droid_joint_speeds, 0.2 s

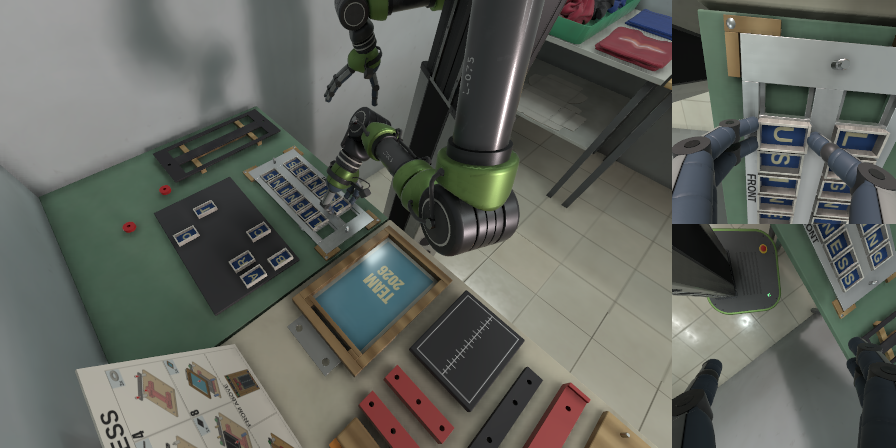R joints 2 -62 143 -1 -109 -2, 79 -221 1013, 22 0 -98, 98 0 22, 126, tips 0 -75 146, 12 74 147, -12 74 147. L joints -83 -29 109 -36 -94 -65, 164 61 876, 0 -5 -100, 87 50 -3, 49, tips 0 33 145, 12 -33 146, -12 -33 146. Torso joints 803. Base. Camera 300 590 1534, -14 -57 -81, -98 18 4

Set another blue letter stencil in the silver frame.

[-0.04, 0.00, 0.00, 0.02, 0.00, 0.04, 0.00, 0.000, 0.000, 0.000, 0.000, 0.000, 0.000, 0.000, 0.000, 0.000, -0.04, 0.07, -0.07, -0.01, -0.09, -0.01, 0.73, 0.000, 0.000, 0.000, 0.000, 0.000, 0.000, 0.000, 0.000, 0.000, 0.000, 0.000, 0.000, 0.00]
